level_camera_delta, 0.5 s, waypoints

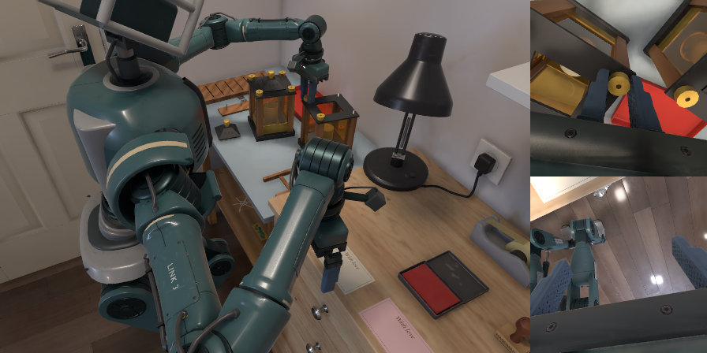R 83 564 425, 0 100 -1, 30 -1 -95, 110. L 128 635 1074, 0 100 0, -61 0 79, 22. Base. Camera 1597, 0 67 75, 100 0 0

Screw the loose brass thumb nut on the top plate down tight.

R500500500 L499499499500590500496
